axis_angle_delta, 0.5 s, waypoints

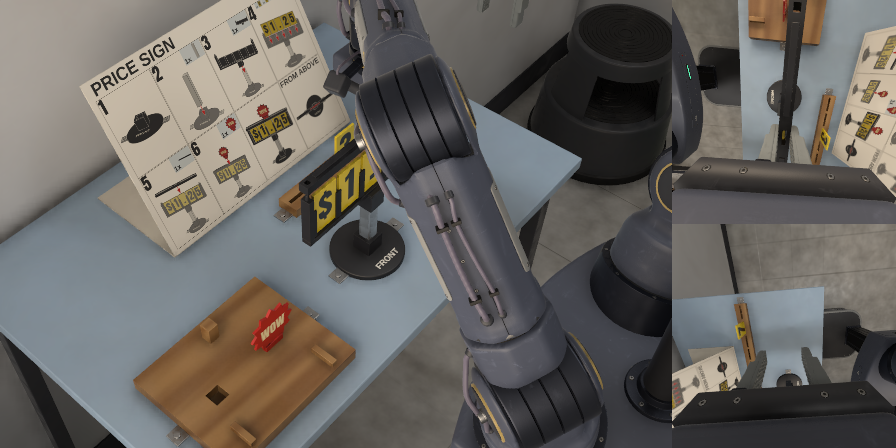R 449 -299 293, 0 0 -100, -100 -1 0, 49. L 449 1 253, 0 0 -100, 100 0 0, 15. Base. Camera -99 715 1086, 43 -50 -75, -76 -65 0

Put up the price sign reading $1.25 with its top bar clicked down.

right position: 0.0 0.0 0.0; rotation: 0.32 -0.38 -0.87 0.6
left position: 0.1 0.2 -0.7; rotation: 0.40 0.16 -0.90 0.5; gripper: 0.0
base: -0.1 0.0 0.0
